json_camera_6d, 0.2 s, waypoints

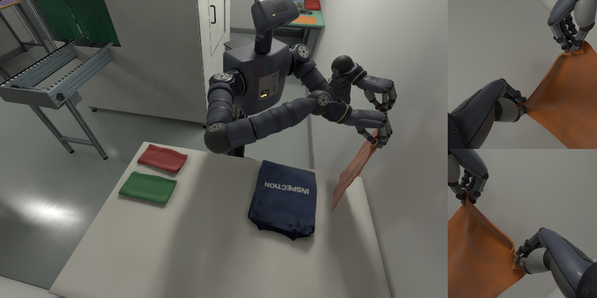R 470 -27 658, 54 76 37, 79 -29 -54, 0, tips 18 38 125, 21 55 127, 3 52 126, -13 47 122, -28 49 109. L 578 -141 776, 49 81 31, -43 -8 90, 0, tips 15 -44 124, 23 -54 127, 3 -47 125, -13 -47 121, -28 -49 109. Base. Camera 1767, -1 -66 -75
{"right": {"position": [0.470, -0.027, 0.658], "rotation": [0.305, -0.582, 0.754, 0.787, -0.292, -0.544], "gripper": 0.000, "thumb": [0.018, 0.038, 0.125], "index": [0.021, 0.055, 0.127], "middle": [0.003, 0.052, 0.126], "ring": [-0.013, 0.047, 0.122], "little": [-0.028, 0.049, 0.109]}, "left": {"position": [0.578, -0.141, 0.776], "rotation": [-0.759, 0.575, -0.306, -0.427, -0.084, 0.901], "gripper": 0.000, "thumb": [0.015, -0.044, 0.124], "index": [0.023, -0.054, 0.127], "middle": [0.003, -0.047, 0.125], "ring": [-0.013, -0.047, 0.121], "little": [-0.028, -0.049, 0.109]}, "base": [0.000, 0.000, 0.000]}

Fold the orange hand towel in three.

{"right": {"position": [0.469, -0.028, 0.656], "rotation": [0.308, -0.580, 0.755, 0.788, -0.289, -0.544], "gripper": 0.000, "thumb": [0.019, 0.073, 0.106], "index": [0.019, 0.031, 0.116], "middle": [0.005, 0.041, 0.120], "ring": [-0.013, 0.048, 0.122], "little": [-0.028, 0.049, 0.109]}, "left": {"position": [0.578, -0.145, 0.774], "rotation": [-0.754, 0.584, -0.299, -0.427, -0.090, 0.900], "gripper": 0.000, "thumb": [0.019, -0.077, 0.106], "index": [0.019, -0.032, 0.117], "middle": [0.005, -0.038, 0.120], "ring": [-0.013, -0.047, 0.121], "little": [-0.028, -0.049, 0.109]}, "base": [0.000, 0.000, 0.001]}
